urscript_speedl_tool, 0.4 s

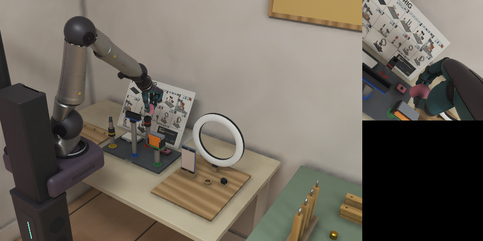R -121 749 1513, 1 100 0, 45 0 89, 19, tips 14 27 124, 24 61 125, 7 61 125, -11 43 56, -22 42 51. Base. Camera 1781, 1 47 88, 100 -2 0

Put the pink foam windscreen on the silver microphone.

speedl(in_tool([0.208, 0.021, -0.020, -0.02, 0.01, -0.41]), a=5)
rq_move(245)
set_thumb([0.000, 0.000, 0.000])
set_index([0.000, 0.000, 0.000])
set_middle([0.000, 0.000, 0.000])
set_ring([0.000, 0.000, 0.000])
set_little([0.000, 0.000, 0.000])
set_base([0.000, 0.000, 0.000])
